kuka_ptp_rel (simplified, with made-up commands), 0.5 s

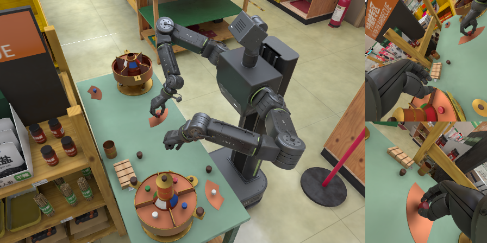R joints 118 45 -132 135 48 -66 106, 444 -154 142, 0 0 -100, 100 -7 0, 14, tips 13 26 104, 20 51 105, 5 53 105, -9 36 47, -18 35 43. L joints 121 59 -107 107 108 -58 0, 512 193 313, 0 0 -100, -69 72 0, 10, tips 12 -28 104, 20 -51 105, 6 -51 105, -9 -34 56, -19 -34 49. Torso joints 666. Base. Camera 775 791 1170, -30 -61 -74, -90 44 1

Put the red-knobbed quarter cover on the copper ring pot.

R: PTP_REL {A1 -1.60, A2 36.68, A3 13.67, A4 0.52, A5 16.05, A6 1.97, A7 -53.03}
R: GRIP(0.5)
L: PTP_REL {A1 -0.19, A2 -0.04, A3 -0.05, A4 -0.16, A5 -0.02, A6 0.13, A7 -0.16}
L: GRIP(10.5)
